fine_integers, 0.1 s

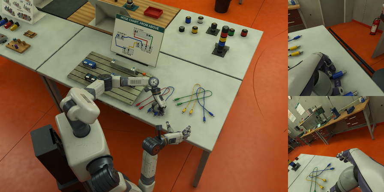R 520 -82 235, 58 72 -38, 76 -65 -5, 96, tips 15 -12 123, 21 106 124, 4 106 125, -13 107 122, -28 104 102. L 522 180 -3, -46 -23 -86, -46 89 0, 12, tips 18 -28 106, 17 -66 107, 6 -43 74, -10 -40 66, -21 -39 60. Base. Camera 91 -665 1400, 24 57 -78, 90 -43 -4
51982,-8161,23537,-20699,-9073,-13453,9600,1494,-1202,12307,2111,10564,12424,395,10633,12533,-1255,10668,12163,-2815,10436,10223,52203,18011,-341,6160,-25399,1689,1197,1789,-2782,10632,1739,-6609,10738,631,-4349,7411,-982,-4021,6620,-2148,-3915,5990,0,0,0

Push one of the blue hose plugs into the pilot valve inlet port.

52046,-8150,23497,-20704,-9072,-13448,9600,1492,-1200,12307,2112,10562,12425,393,10631,12533,-1256,10666,12164,-2815,10434,10224,52200,18012,-340,6160,-25380,1669,1215,1742,-2770,10665,1779,-6640,10793,629,-4352,7423,-985,-4023,6627,-2127,-3916,5999,13,-17,2
